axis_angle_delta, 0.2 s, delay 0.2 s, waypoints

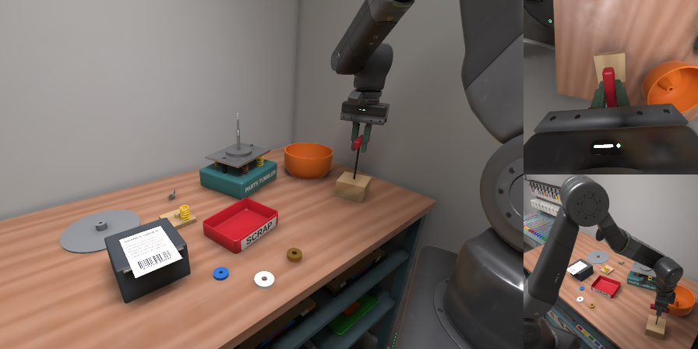R 368 -413 149, 0 0 -100, 100 2 0, 16. Base. Camera 183 348 402, 50 -76 -42, -83 -56 0

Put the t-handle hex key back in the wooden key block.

position: 0.0 0.0 0.0; gripper: 4.4
base: 0.0 0.0 0.0
